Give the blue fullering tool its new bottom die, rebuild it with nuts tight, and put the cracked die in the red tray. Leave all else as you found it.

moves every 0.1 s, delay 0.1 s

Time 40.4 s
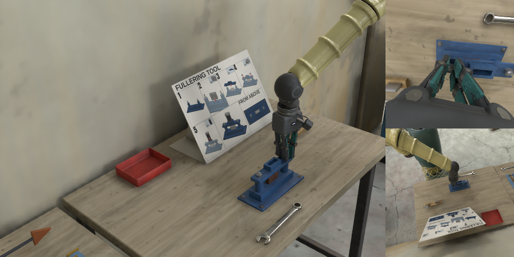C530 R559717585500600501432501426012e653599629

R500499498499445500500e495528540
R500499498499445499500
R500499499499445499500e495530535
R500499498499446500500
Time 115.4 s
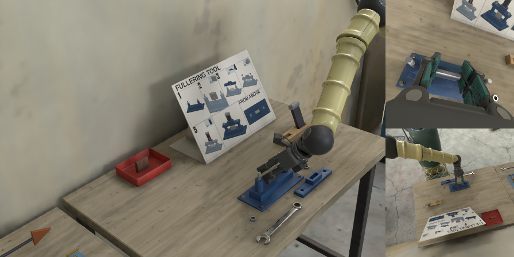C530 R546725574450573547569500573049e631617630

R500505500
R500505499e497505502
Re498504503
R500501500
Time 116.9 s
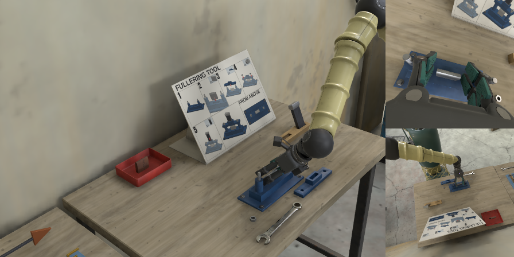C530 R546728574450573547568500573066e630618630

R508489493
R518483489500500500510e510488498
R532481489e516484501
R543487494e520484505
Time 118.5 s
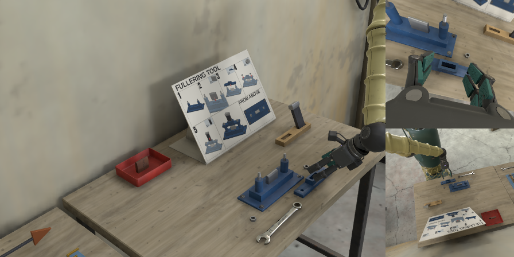C530 R586726574451574546568500573076e647608636

R488516510e490513506
R490514509e491512507
R492512507e493509505
R495507504
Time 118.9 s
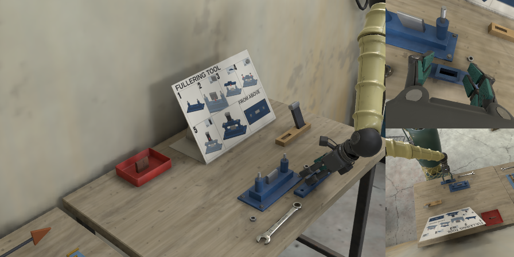C530 R581732578451574546568500573076e643613638

hold
hold
R500500500500500500464
hold
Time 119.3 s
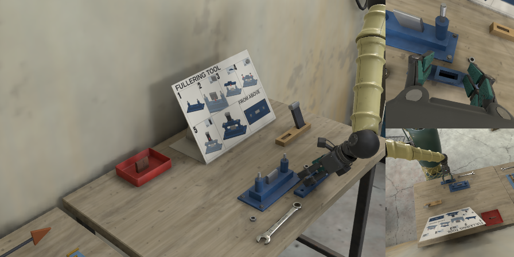C530 R580733579451574546568500573074e642614639

hold
hold
hold
hold
R499490500
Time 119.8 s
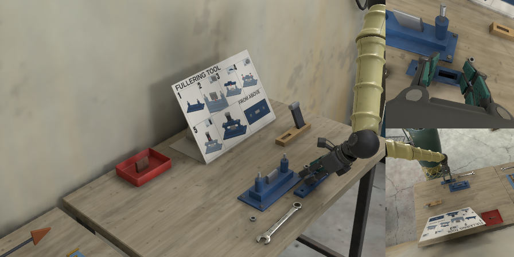C530 R580733579451574546568500573055e642614639

R499479500e515490504
R500465499e524484505
R501454498e530480505
R498450498e531480504
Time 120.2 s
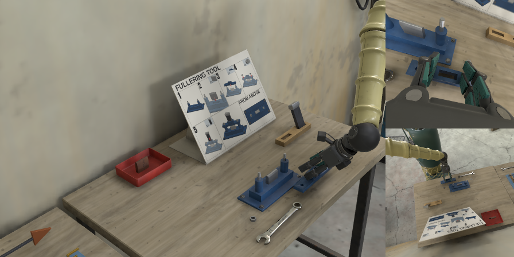C530 R580726579451574546568500573055e647610640

R491453498e526484502
R477464496e510491496
R464476494e493499491
R455490492e480505487
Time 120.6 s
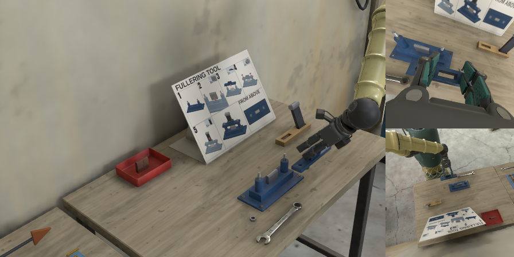C530 R573706578451574546568500573055e655604640

R453499492e474509485
R455502492e473510485
R460502492e476510486
R468502494e481509489
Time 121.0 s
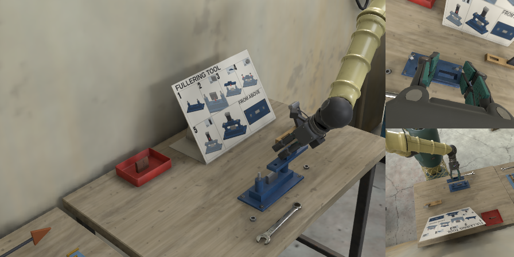C530 R553706575451574546568500573055e644608634

R478501496e487507492
R490499498
R498498498
R501498499
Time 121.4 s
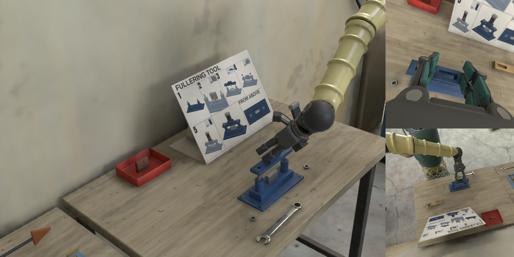C530 R545707574451574546568500573055e640610632

hold
hold
R501499500
R502501500
R503503500
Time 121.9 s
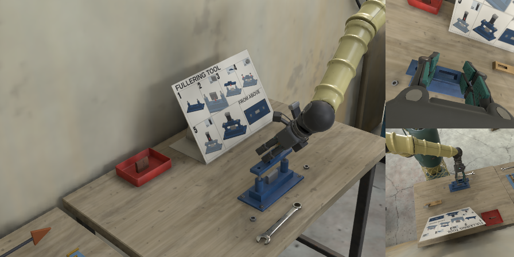C530 R545707574451574546568500573055e640610632

R502504500
R501504500
R500504499
R500504499
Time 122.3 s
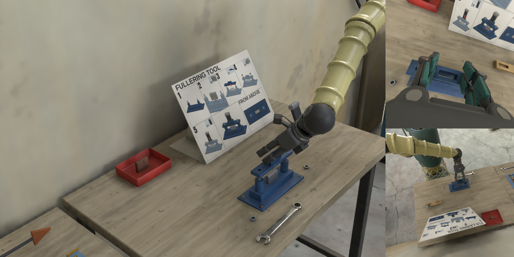C530 R546710574451574546568500573055e639611631

R501503500
R501503500
R502502501
R501501501
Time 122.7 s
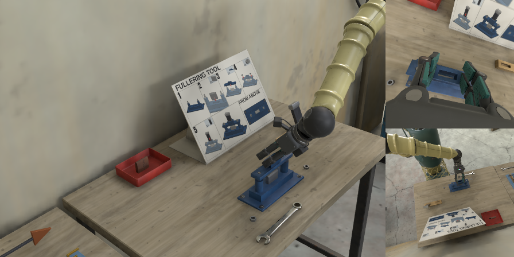C530 R546712574451574546568500573055e639611631

R499500499
R498500498e496504500
R500500498
R503500499
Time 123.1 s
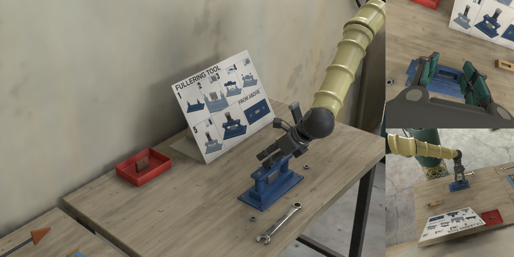C530 R546712574452574546568499573055e638612631

R502500501
R499500502
R499498500
R500498497
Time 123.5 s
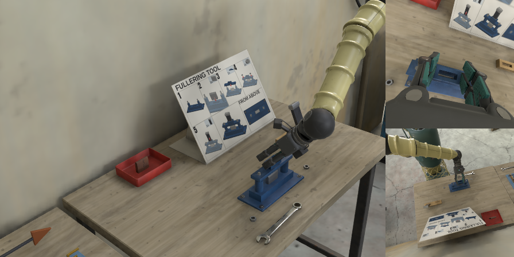C530 R546713574451574546568500573055e638612632

R500499497
R501500499
R500501500
R500502501
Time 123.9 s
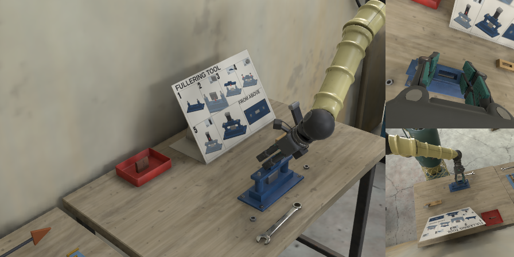C530 R546713574451574546568500573055e638612631

R501502500
R501503500
R500502500
hold
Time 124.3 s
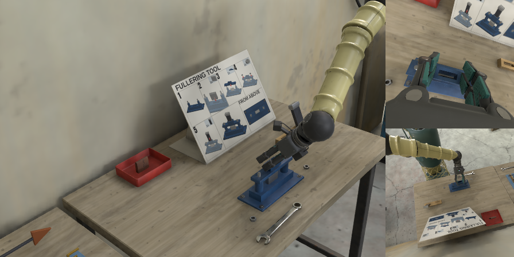C530 R546715574451574546568500573055e637612631

hold
R500498500
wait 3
R500500500500500500518
hold
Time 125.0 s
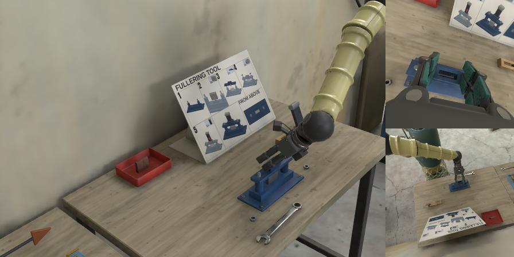C530 R546715574451574546568500573058e637612631

hold
hold
R501499499
R505494495
R511487492500499500464
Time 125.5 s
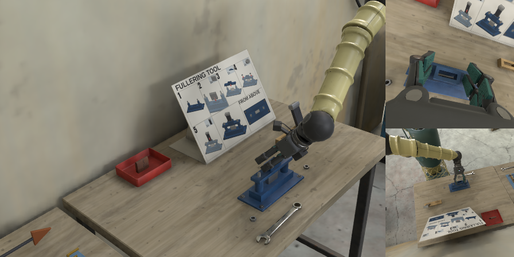C530 R546715574451574546568500573074e638612631

R521483497499494496500e519493515
R529483508497488491500e532496535
R532490523495482487500e544499548
R533497532494479485500e549510559
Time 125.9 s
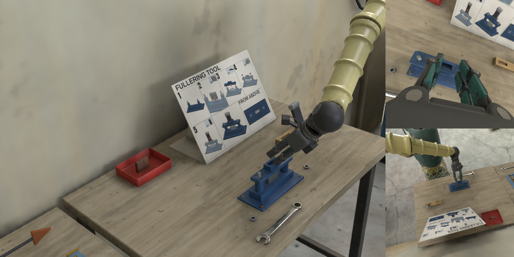C530 R554709574452578540561497579038e645609637

R533500535493477483500e548524566
R533503538493476482500e546534566
R533508538493474480500e540540559
R532515535494471478500e530543550
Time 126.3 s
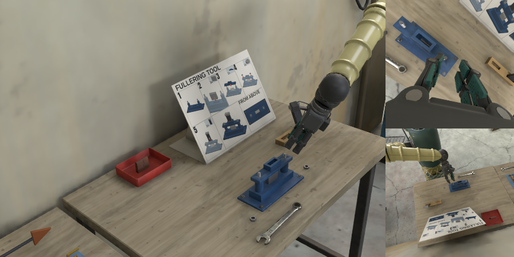C530 R570709590465592514526495596038e670622669

R524526527496471478500e510540534
R515537517499473479500e489534518
R507536507500478483500e479526506
R503527502501485488500e480516500
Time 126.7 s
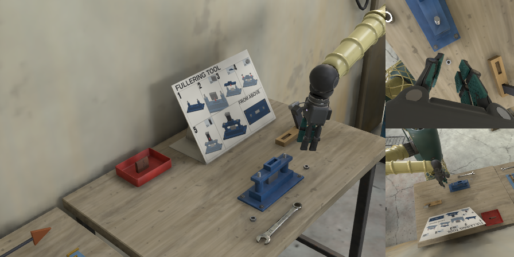C530 R579719599488599501488498599038e672634678

R502515500501492493500
hold
hold
R500500500
